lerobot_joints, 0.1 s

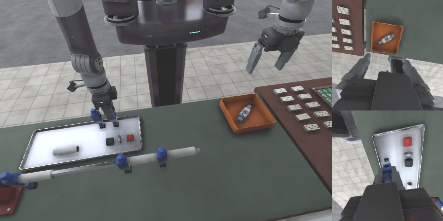R joints 21 15 65 94 0 6 -112, 313 -284 900, 0 0 -100, 100 1 0, 24. L joints 15 11 22 123 0 23 -15, 339 262 1053, 0 0 -100, 0 -100 0, 94. Torso joints 817. Base. Camera 733 -126 1390, -62 9 -78, 16 99 -2
{"right_j1.pos": 20.7, "right_j2.pos": 15.1, "right_j3.pos": 64.7, "right_j4.pos": 93.6, "right_j5.pos": 0.3, "right_j6.pos": 6.2, "right_j7.pos": -111.7, "right_grip.pos": 25, "left_j1.pos": 14.8, "left_j2.pos": 11.0, "left_j3.pos": 22.2, "left_j4.pos": 123.1, "left_j5.pos": 0.1, "left_j6.pos": 23.4, "left_j7.pos": -14.9, "left_grip.pos": 100, "t1.pos": 816.9, "forward.pos": 0.0, "left.pos": 0.0, "turn_left.pos": 0.0}

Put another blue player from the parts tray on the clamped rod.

{"right_j1.pos": 20.5, "right_j2.pos": 13.4, "right_j3.pos": 64.4, "right_j4.pos": 95.0, "right_j5.pos": 0.5, "right_j6.pos": 6.8, "right_j7.pos": -111.8, "right_grip.pos": 19, "left_j1.pos": 14.8, "left_j2.pos": 11.0, "left_j3.pos": 22.2, "left_j4.pos": 123.1, "left_j5.pos": 0.2, "left_j6.pos": 23.4, "left_j7.pos": -15.0, "left_grip.pos": 100, "t1.pos": 816.9, "forward.pos": 0.0, "left.pos": 0.2, "turn_left.pos": 0.0}
